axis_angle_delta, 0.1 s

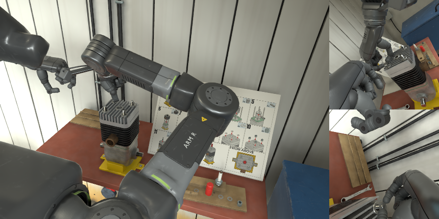R 519 13 240, 18 -25 -95, 81 58 0, 3, tips 18 33 107, 18 59 107, 7 44 64, -10 42 57, -22 41 52. L 469 164 262, 11 -36 -93, -29 88 -38, 17, tips 17 -24 106, 17 -69 108, 6 -43 74, -10 -41 66, -22 -39 60. Base. Camera -108 -326 633, 82 23 -52, 30 -95 5

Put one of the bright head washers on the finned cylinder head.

right position: -0.1 0.0 -0.1; gripper: 0.0; thumb: 0.0 0.4 -0.2; index: 0.1 -0.3 -0.2; middle: 0.0 0.0 0.0; ring: 0.0 0.0 0.0; little: 0.0 0.0 0.0
left position: 0.0 0.0 0.0; rotation: 0.99 -0.13 -0.11 0.1; gripper: 1.8; thumb: 0.0 0.0 0.0; index: 0.0 0.0 0.0; middle: 0.0 0.0 0.0; ring: 0.0 0.0 0.0; little: 0.0 0.0 0.0
base: 0.0 0.0 0.0
